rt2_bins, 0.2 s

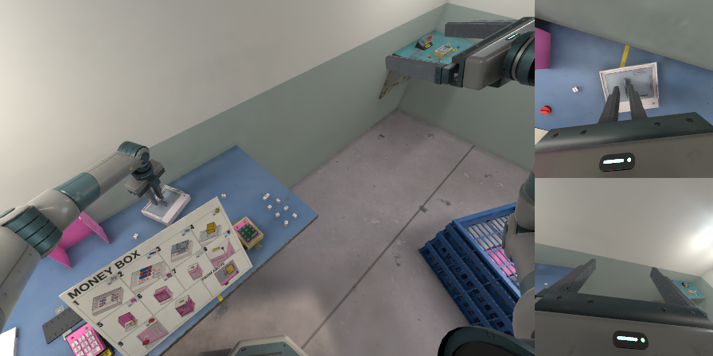R 599 -362 649, 93 23 -29, 31 -91 28, 128. L 706 361 70, 5 8 -100, 86 -51 1, 20. Base. Camera 132 -9 855, 63 -6 -78, -10 -99 0

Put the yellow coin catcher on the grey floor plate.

0 134 128 160 128 128 128 0 114 139 157 135 120 117 216 128 128 128
